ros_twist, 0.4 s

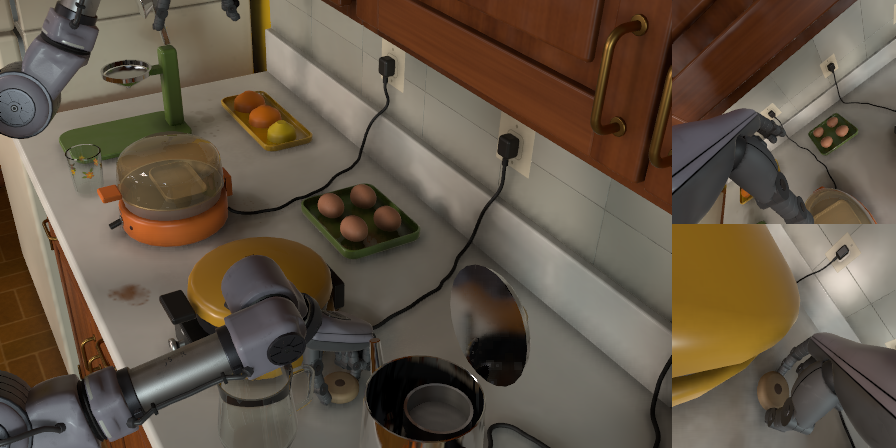R 619 -335 933, 9 -19 -98, 97 26 3, 30, tips 15 14 125, 23 74 126, 5 45 62, -12 43 56, -28 40 51. L 608 135 1291, 0 0 -100, -100 0 0, 96, tips 15 12 123, 26 -105 124, 5 -106 125, -16 -106 122, -40 -102 103. Base. Camera 240 -1052 1711, 38 75 -54, 89 -45 0

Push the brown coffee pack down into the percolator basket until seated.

right_twist: {linear: {x: -0.002, y: 0.001, z: 0.047}, angular: {x: 0.00, y: 0.00, z: 0.00}}
right_gripper: {position: 0.015}
right_thumb: {thumb_x: 0.000, thumb_y: 0.000, thumb_z: 0.000}
right_index: {index_x: 0.000, index_y: 0.000, index_z: 0.000}
right_middle: {middle_x: 0.000, middle_y: 0.000, middle_z: 0.000}
right_ring: {ring_x: 0.000, ring_y: 0.000, ring_z: 0.000}
right_little: {little_x: 0.000, little_y: 0.000, little_z: 0.000}
left_twist: {linear: {x: 0.000, y: 0.000, z: 0.000}, angular: {x: 0.00, y: 0.00, z: 0.00}}
left_gripper: {position: 0.096}
left_thumb: {thumb_x: 0.000, thumb_y: 0.000, thumb_z: 0.000}
left_index: {index_x: 0.000, index_y: 0.000, index_z: 0.000}
left_middle: {middle_x: 0.000, middle_y: 0.000, middle_z: 0.000}
left_ring: {ring_x: 0.000, ring_y: 0.000, ring_z: 0.000}
left_little: {little_x: 0.000, little_y: 0.000, little_z: 0.000}
cmd_vel: {linear: {x: 0.000, y: 0.000}, angular: {z: 0.000}}
